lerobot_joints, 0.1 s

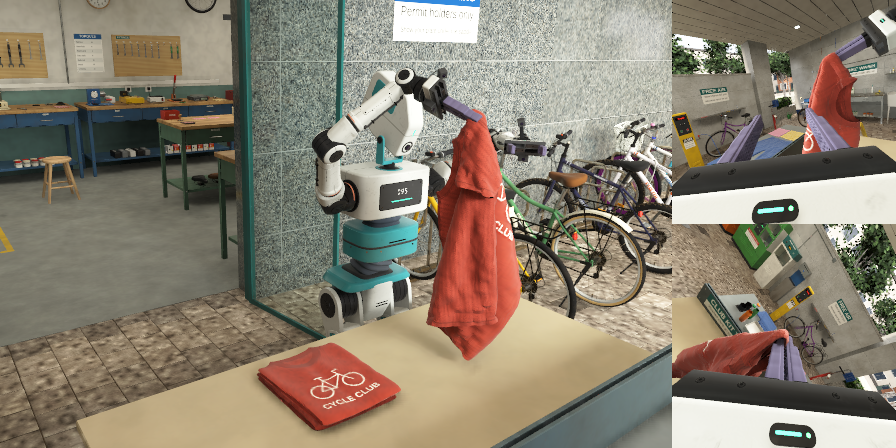R joints 142 30 -85 73 -97 75 -6, 582 -143 1543, 93 17 -33, 36 -65 67, 3. L joints 156 58 -137 107 42 11 -99, 556 140 1428, 66 -74 11, -75 -67 0, 80. Torso joints 387. Base. Camera 1660 -1396 1741, -77 56 -30, 58 81 2
{"right_j1.pos": 141.9, "right_j2.pos": 29.7, "right_j3.pos": -84.9, "right_j4.pos": 73.2, "right_j5.pos": -97.0, "right_j6.pos": 75.1, "right_j7.pos": -6.1, "right_grip.pos": 2, "left_j1.pos": 155.6, "left_j2.pos": 57.8, "left_j3.pos": -136.6, "left_j4.pos": 107.0, "left_j5.pos": 42.0, "left_j6.pos": 11.5, "left_j7.pos": -98.9, "left_grip.pos": 63, "t1.pos": 387.0, "forward.pos": 0.0, "left.pos": 0.0, "turn_left.pos": 0.0}

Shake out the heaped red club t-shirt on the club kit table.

{"right_j1.pos": 143.4, "right_j2.pos": 27.5, "right_j3.pos": -85.4, "right_j4.pos": 70.2, "right_j5.pos": -96.9, "right_j6.pos": 76.9, "right_j7.pos": -14.4, "right_grip.pos": 0, "left_j1.pos": 154.3, "left_j2.pos": 61.0, "left_j3.pos": -138.2, "left_j4.pos": 107.2, "left_j5.pos": 36.5, "left_j6.pos": 21.1, "left_j7.pos": -96.2, "left_grip.pos": 63, "t1.pos": 386.9, "forward.pos": -0.1, "left.pos": 0.0, "turn_left.pos": 0.0}
